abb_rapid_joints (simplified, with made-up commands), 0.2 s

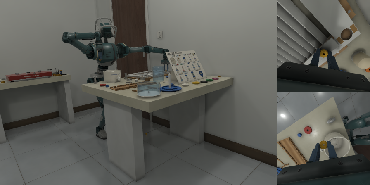R joints -5 118 22 121 -58 88 -28, 329 -329 982, 0 0 -100, -91 42 0, 24. L joints 89 45 -97 57 94 -83 -54, 580 386 792, 0 0 -100, 92 39 0, 24. Torso joints 263. Base. Camera 1826 -1472 1055, -66 72 -22, 75 66 -6
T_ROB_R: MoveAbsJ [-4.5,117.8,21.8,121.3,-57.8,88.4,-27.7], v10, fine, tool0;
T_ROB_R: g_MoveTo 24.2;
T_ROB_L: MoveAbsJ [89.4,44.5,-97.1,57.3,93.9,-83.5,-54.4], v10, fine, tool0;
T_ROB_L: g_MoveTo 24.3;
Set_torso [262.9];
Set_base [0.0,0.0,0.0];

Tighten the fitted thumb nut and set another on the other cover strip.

T_ROB_R: MoveAbsJ [-4.3,117.8,21.8,121.2,-57.7,88.6,-27.7], v10, fine, tool0;
T_ROB_R: g_MoveTo 0.2;
T_ROB_L: MoveAbsJ [89.8,44.5,-97.4,57.5,94.1,-83.6,-69.7], v10, fine, tool0;
T_ROB_L: g_MoveTo 0.4;
Set_torso [262.1];
Set_base [-0.1,-0.1,0.0];
